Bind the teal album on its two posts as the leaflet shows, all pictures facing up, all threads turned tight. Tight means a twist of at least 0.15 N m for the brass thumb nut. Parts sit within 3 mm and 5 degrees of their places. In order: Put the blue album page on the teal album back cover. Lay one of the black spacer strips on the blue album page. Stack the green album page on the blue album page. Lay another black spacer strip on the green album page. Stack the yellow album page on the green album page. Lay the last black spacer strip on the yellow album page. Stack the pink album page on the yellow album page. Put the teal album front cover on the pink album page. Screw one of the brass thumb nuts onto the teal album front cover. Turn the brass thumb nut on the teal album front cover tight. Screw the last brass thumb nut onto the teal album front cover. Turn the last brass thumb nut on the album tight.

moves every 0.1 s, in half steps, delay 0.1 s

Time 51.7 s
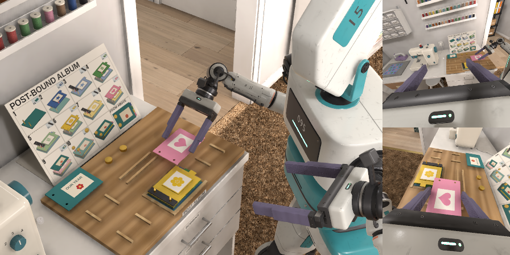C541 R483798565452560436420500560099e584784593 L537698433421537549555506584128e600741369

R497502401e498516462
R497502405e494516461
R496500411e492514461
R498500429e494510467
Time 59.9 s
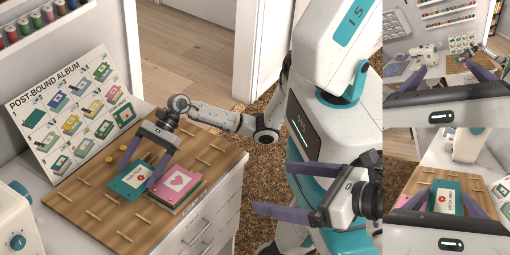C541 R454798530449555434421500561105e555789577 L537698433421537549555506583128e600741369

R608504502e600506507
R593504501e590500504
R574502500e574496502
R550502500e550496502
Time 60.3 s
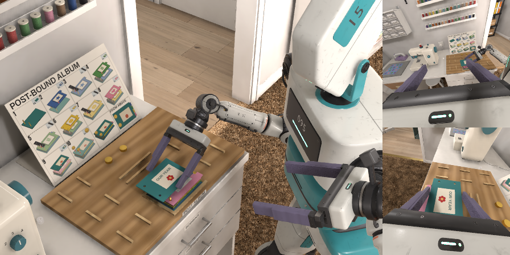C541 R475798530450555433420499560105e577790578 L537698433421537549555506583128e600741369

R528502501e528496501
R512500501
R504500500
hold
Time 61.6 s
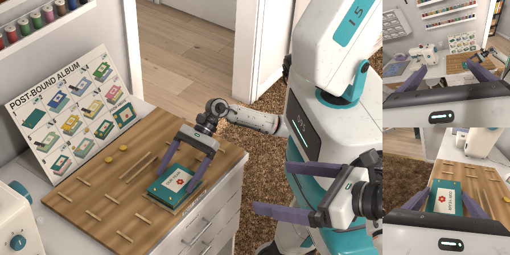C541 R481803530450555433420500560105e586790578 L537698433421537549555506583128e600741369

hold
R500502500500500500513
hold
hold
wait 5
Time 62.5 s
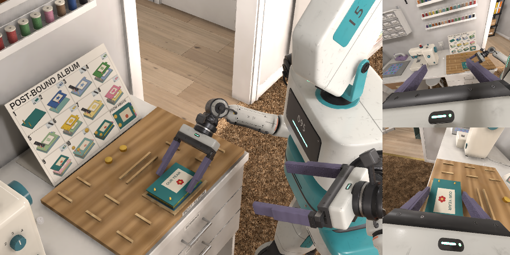C541 R481803530450555433420500560105e586790578 L537698433421537549555506583128e600741369

hold
R500498500
hold
hold
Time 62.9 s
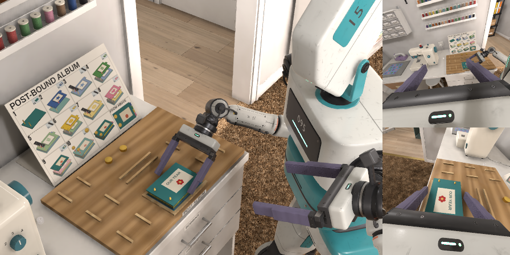C541 R481803530450555433420500560118e586790578 L537698433421537549555506583128e600741369

hold
R500480502
R495462506502498498460
R482464516513482495460
R466478530523462493460e371482570
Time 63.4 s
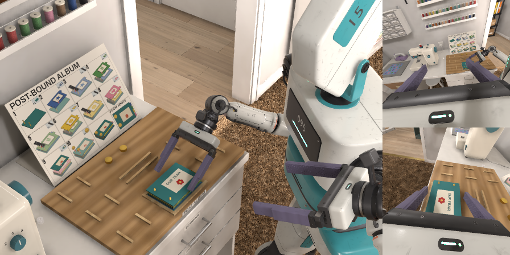C541 R481799531450556434420500560118e584790579 L537698433421537549555506583128e600741369

R454496547533448492460e342460576
R447508558537442490464e339438568
R444512564540442488500e346414563
R444512564541442491500e359392556
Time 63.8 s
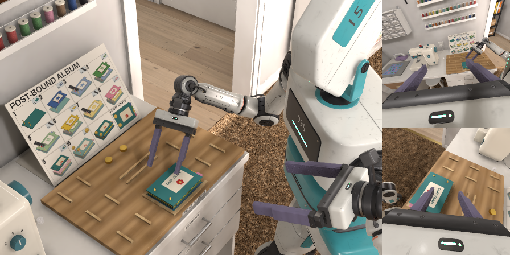C541 R471797540478573436404495527078e552781595 L537698433421537549555506584128e600741369

R442512570541442497500e379392534
R437510573540444505500e398404508
R433510571539444513500e419424489
R432510569538442518500e436442475
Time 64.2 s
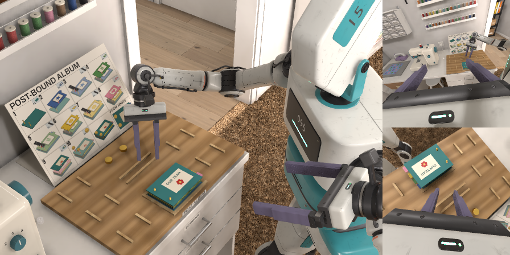C541 R459800555506590458402498482045e525759602 L537698433421537549555506584128e600741369

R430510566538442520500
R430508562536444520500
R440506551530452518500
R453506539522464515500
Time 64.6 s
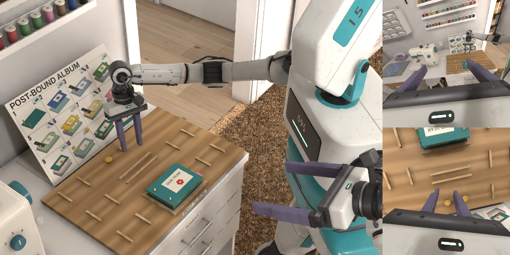C541 R445802570506599487419497441045e512747597 L537698433421537549555506584128e600741369

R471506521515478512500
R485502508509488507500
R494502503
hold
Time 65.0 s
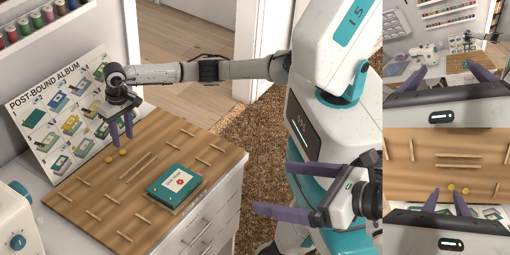C541 R438802577501600500432500427045e510744595 L537698433421537549555506583128e600741369

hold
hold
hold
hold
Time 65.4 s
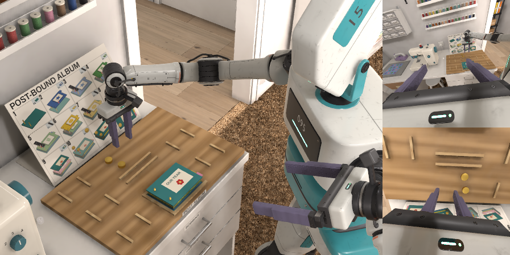C541 R438803577500600500432500426045e510744595 L537698433421537549555506583128e600741369

hold
R500502484
R500504468
R502506450
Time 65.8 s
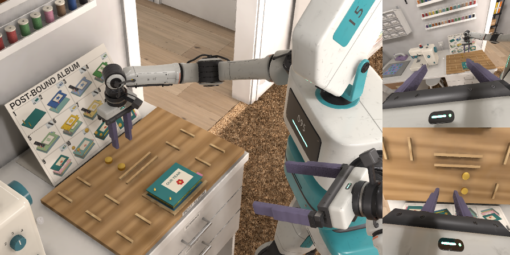C541 R438803574500600500432500426045e510744594 L537698433421537549555506583128e600741369

R503510440
R502516448
R500520464
R502526482
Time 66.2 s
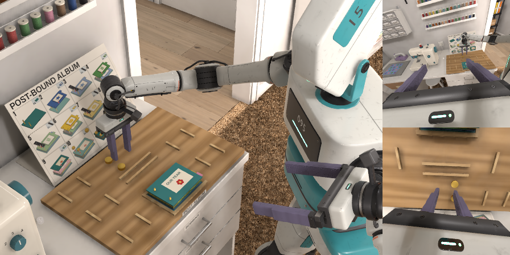C541 R438805563500600500432500426045e508746589 L537698432421537549555506583128e600741369

R501526494
R500518500
R500514500
hold
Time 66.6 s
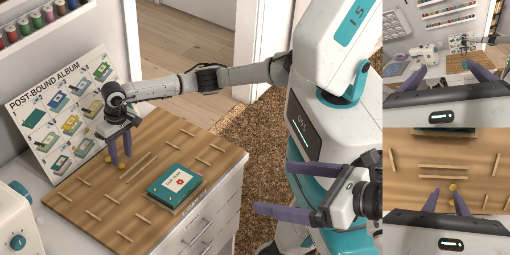C541 R438809562500600500432500426045e508748588 L537698433421537549555506583128e600741369

R500514502500500500467
hold
hold
hold
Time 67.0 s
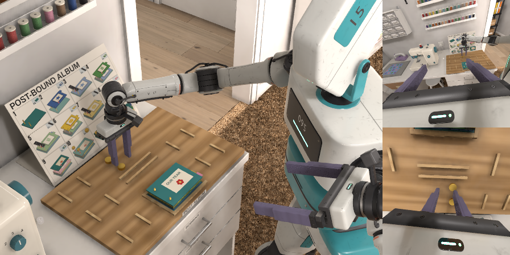C541 R437809561499600499432498426033e508748588 L537698432421537549555506583128e600741369

hold
hold
R505514507502500496500
Re501508492
hold
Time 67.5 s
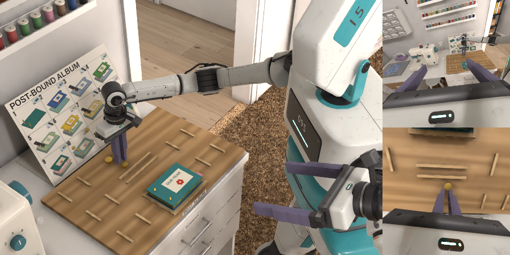C541 R437809561499600499432498426012e508748588 L537698432421537549555506583128e600741369

hold
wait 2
R505514507502500498533
hold
hold
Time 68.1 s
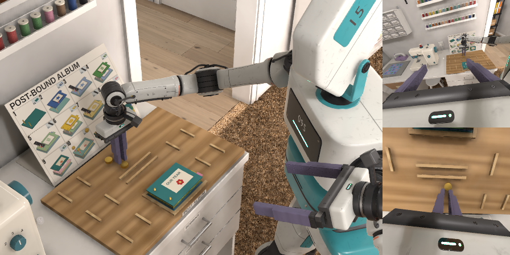C541 R437809561499600498432498426012e508749587 L537698432421537549555506583128e600741369

hold
hold
hold
R502504500
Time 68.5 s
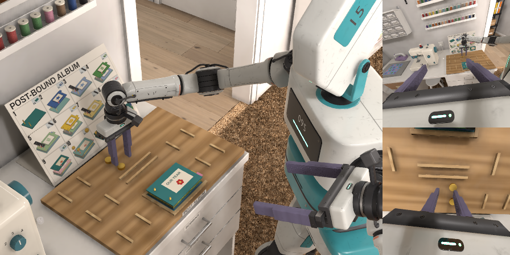C541 R438809562499600499432499427045e509749588 L537698433421537549555506583128e600741369

R502490500502500498500
R500476498
R500464500
R500470500
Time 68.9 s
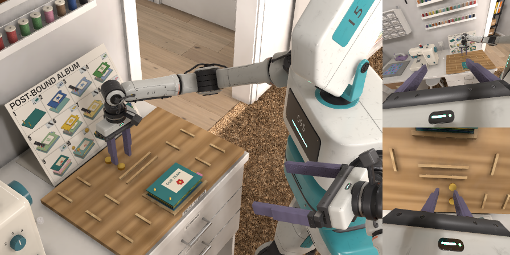C541 R438807562500600500432500426045e508748588 L537698433421537549555506583128e600741369

R498482500
R500492500
hold
hold
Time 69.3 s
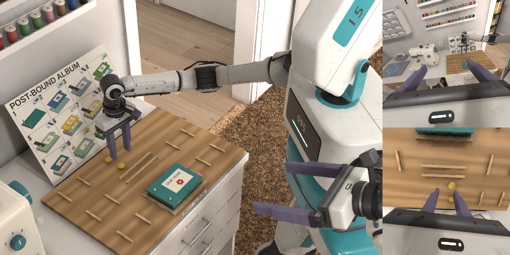C541 R438802562500600500432500426045e507746588 L537698433421537549555506583128e600741369

hold
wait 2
R502506486
R501514474
R501522470
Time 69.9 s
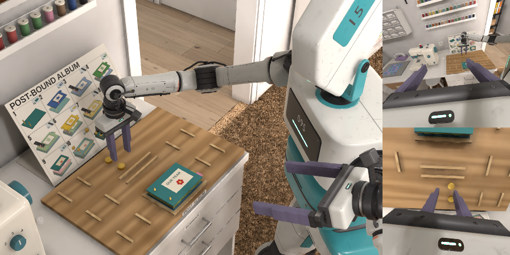C541 R438803560500600500432500426045e507746588 L537698433421537549555506583128e600741369

R501526472
R502528482
R501528494
R500520500
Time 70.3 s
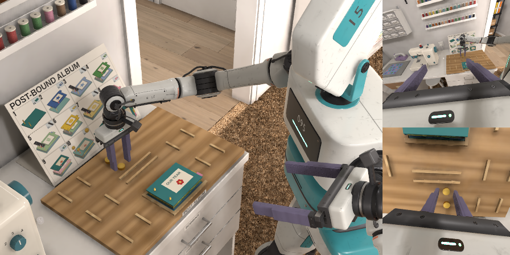C541 R438808555500600500432500427045e507748584 L537698433421537549555506583128e600741369

R498510500
R500504500
hold
hold
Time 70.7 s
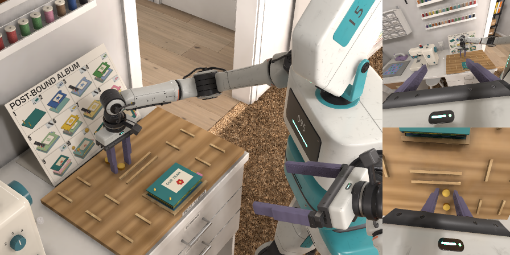C541 R438811555500600500432500426045e507749584 L537698433421537549555506583128e600741369

R500500500500500500467
hold
hold
hold
hold
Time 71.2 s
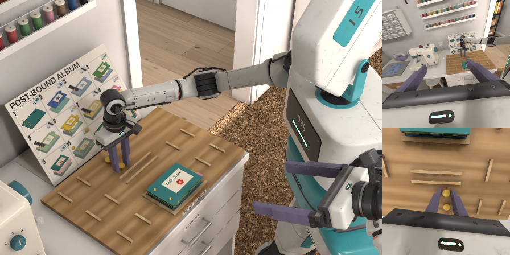C541 R438811555500600500432500426024e507749584 L537698433421537549555506583128e600741369

hold
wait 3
R500480500
R500460498500498500500
R507446491500488500500
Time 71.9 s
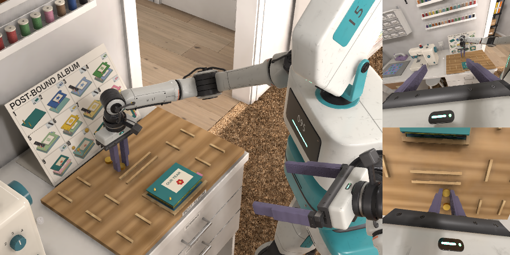C541 R438809555500600500432500426024e507749584 L537698433421537549555506583128e600741369

R520444482500474498500e498492504
R530458469500456500500
R539474460500442500500
R543482455500434498500e500488514
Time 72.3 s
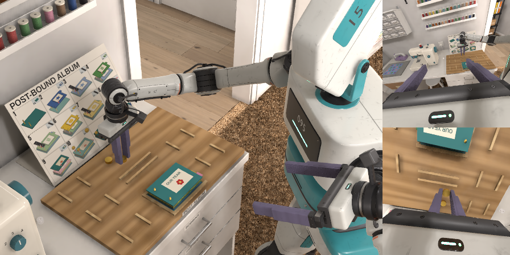C541 R442798551499600500448499415024e507747586 L537698433421537549555506583128e600741369

R544484451500432498500e496476516
R544484453500434498500e494474513
R546486453498434498500e493472511
R544484453498434498500e491468509
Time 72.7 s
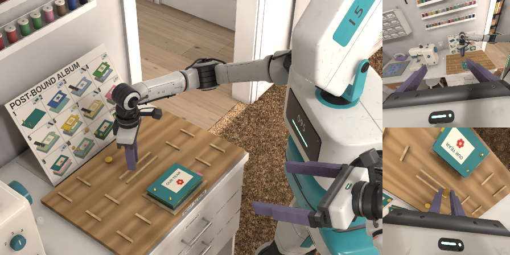C541 R451795541499600501496501400024e507743589 L537698433421537549555506583128e600741369

R544484451500434500500e490468503
R544484453500436500500e490472499
R541486456498440498500e491476495
R532488465498450498500e493484493
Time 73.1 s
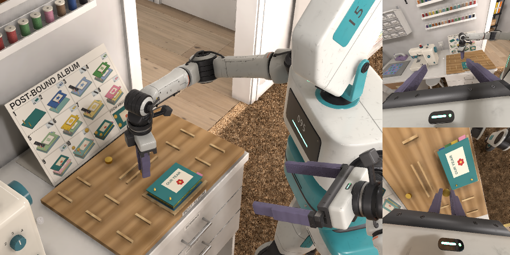C541 R461791530499600501545501411024e505737590 L537698433421537549555506583128e600741369

R523492474500464498500e495492491
R514496485500480500500e495492493
R507498491500490500500e498490502
hold
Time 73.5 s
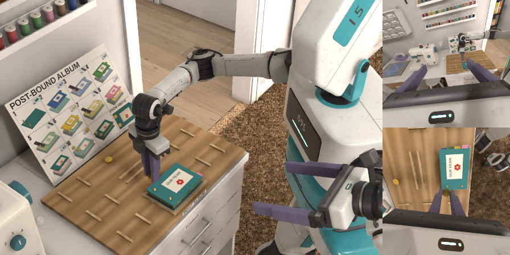C541 R466790524500600500568500427024e503734589 L537698433421537549555506583128e600741369

R500498500
hold
R500500500500500500500
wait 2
R502518502
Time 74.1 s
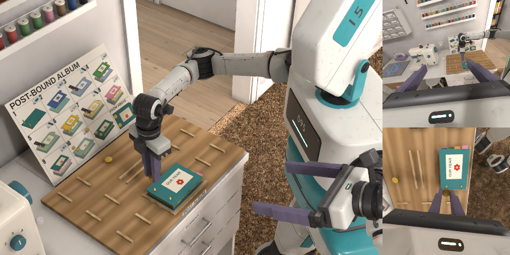C541 R467789524500600500570500428024e503733589 L537698433421537549555506583128e600741369

R504536502
R504544504
R502544504
R502536502
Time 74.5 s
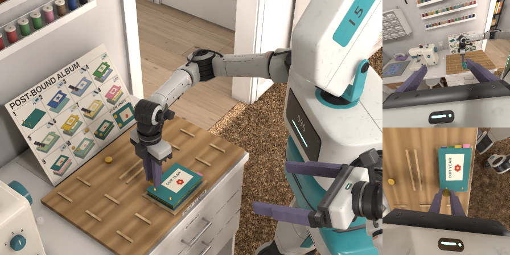C541 R467796524500600500570500428024e504736589 L537698433421537549555506583128e600741369

R500524500
R500516500
R500512500
hold
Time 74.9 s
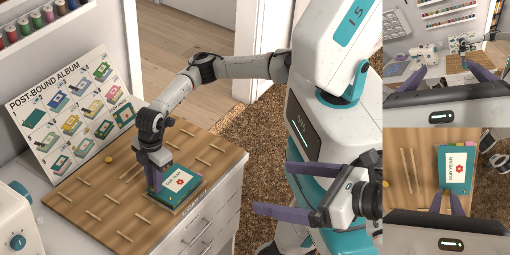C541 R468802525500600500570500428024e505738589 L537698433421537549555506583128e600741369

hold
hold
R500502500500544500500
R500502500500590500500
R500502500500606500500
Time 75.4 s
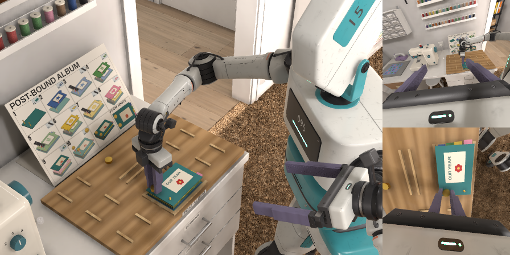C541 R468802525500600500560500420024e505738589 L537698433421537549555506583128e600741369

R500502500500606500500
R500502500500606500500
R500502500500608500500
R500502500500608500500
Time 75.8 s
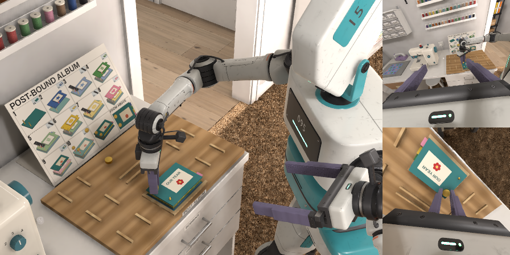C541 R468802525500600500484500401024e506741589 L537698433421537549555506583128e600741369

R500502500500608500500e507522495
R500502500500606500500
R500502500500606500500
R500502500502608500500
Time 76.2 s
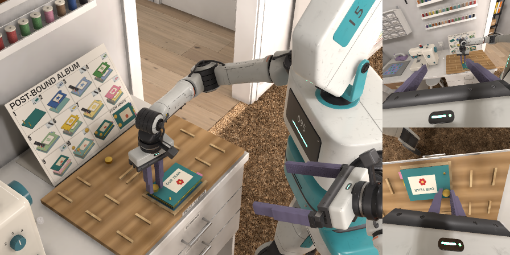C541 R468802524500600500417500444024e507745588 L537698433421537549555506583128e600741369

R500502500502608500500
R500502500500606500500
R500502500500606500500
R500502500500608500500e502504498
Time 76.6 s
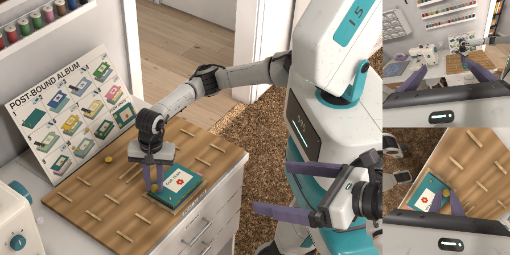C541 R467802524500600500402500522024e508748586 L537698433421537549555506583128e600741369

R500502500500608500500
R500502500500606500500e500498502
R500502500500606500500
R500502500500608500500e502504500
